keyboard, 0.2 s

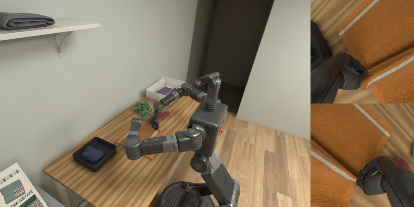R 66 996 1273, 44 86 -25, -76 51 42, 0, tips 19 42 123, 22 58 127, 5 52 124, -13 48 122, -28 50 109. L -79 990 1049, 45 86 -25, 75 -51 -42, 0, tips 18 -54 119, 22 -58 127, 3 -51 125, -12 -47 122, -28 -50 110. Base. Camera 1052, 2 50 86, 100 -5 0

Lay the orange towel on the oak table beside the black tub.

R> a7 f9 w4 l1 L> a8 f11 w4 l1
